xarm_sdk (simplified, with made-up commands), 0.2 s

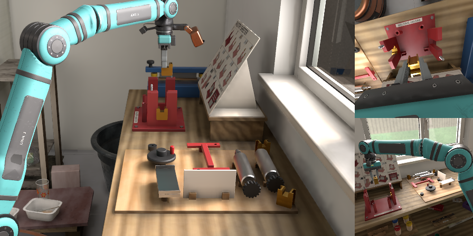R 327 752 1022, 1 0 -100, -41 91 0, 27. Base. Camera 994 -902 1459, -32 88 -35, 94 35 2
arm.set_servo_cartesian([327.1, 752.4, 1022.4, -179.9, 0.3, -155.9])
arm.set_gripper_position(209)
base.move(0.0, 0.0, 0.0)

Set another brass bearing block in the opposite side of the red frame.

arm.set_servo_cartesian([287.7, 809.3, 1022.6, -179.8, 0.2, -156.3])
arm.set_gripper_position(1)
base.move(0.0, -0.1, 0.0)
